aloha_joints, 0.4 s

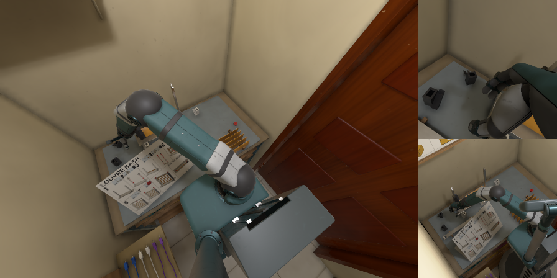R joints -33 53 89 2 33, 598 383 958, -13 31 -94, 99 12 -10, 51, tips 15 14 124, 24 80 125, 6 80 125. Torso joints 759. Base. Camera -1 140 1695, 45 -25 -86, -49 -87 0
[-0.572, 0.920, 1.561, 0.038, 0.578, 0.53, 0.015, 0.014, 0.124, 0.024, 0.080, 0.125, 0.006, 0.080, 0.125, 0.759, 0.000, 0.000, 0.000]

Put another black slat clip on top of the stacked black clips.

[-0.673, 1.168, 1.191, 0.244, 0.557, 0.54, 0.015, 0.014, 0.124, 0.024, 0.080, 0.125, 0.006, 0.079, 0.125, 0.759, 0.000, 0.000, 0.000]
